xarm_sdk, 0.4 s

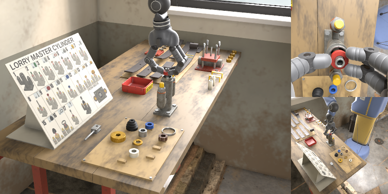R 723 -166 154, -15 -9 -98, -92 37 11, 20, tips 0 -24 159, 15 19 160, -15 19 160. Base. Camera 775 1106 629, 2 -91 -41, -100 -3 2
arm.set_servo_cartesian([723.3, -166.4, 153.7, 173.6, -7.8, -111.0])
arm.set_gripper_position(114)
arm.move_thumb(0.0, -24.2, 158.8)
arm.move_index(15.2, 18.7, 160.2)
arm.move_middle(-15.2, 18.7, 160.0)
base.move(0.0, 0.0, 0.0)

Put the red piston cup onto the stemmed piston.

arm.set_servo_cartesian([722.9, -166.3, 145.2, 173.6, -7.8, -111.0])
arm.set_gripper_position(97)
arm.move_thumb(0.0, -22.5, 158.2)
arm.move_index(15.2, 17.3, 159.7)
arm.move_middle(-15.2, 17.2, 159.4)
